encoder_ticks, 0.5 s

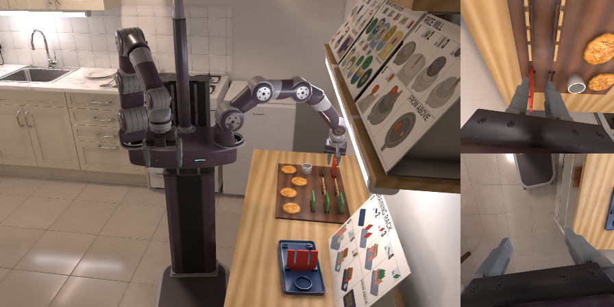R joints -27 7 3 115 0 54 27, 347 -37 389, 0 0 -100, 0 100 0, 94. L joints 101 50 31 58 -29 35 81, -103 692 133, -31 10 -95, -36 -93 1, 30. Torso joints 831. Base. Camera 1459 144 998, -89 3 -46, 4 100 0
1736,2133,2082,3359,2049,2667,2359,94,3200,2616,2401,2709,1715,2443,2972,30,831,0,0,2048

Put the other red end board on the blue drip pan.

1737,2133,2082,3359,2049,2667,2359,94,3275,2818,2248,2507,1774,2579,2925,30,831,0,0,2048
